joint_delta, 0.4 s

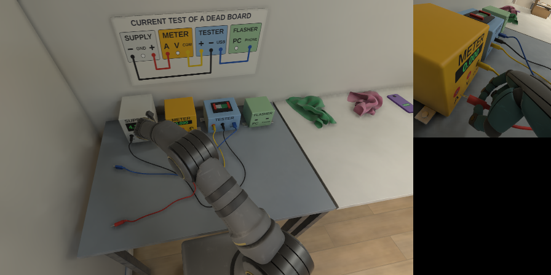R joints -33 58 -4 66 140 -59 -24, 600 179 41, 47 12 -88, -3 -99 -16, 2, tips 15 28 90, 17 47 91, 6 38 51. Torso joints 531. Base. Camera 17 145 700, 64 -12 -75, -18 -98 0

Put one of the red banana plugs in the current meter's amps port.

R507519504462504484488498t501509496i501490494m500500500 B500500500
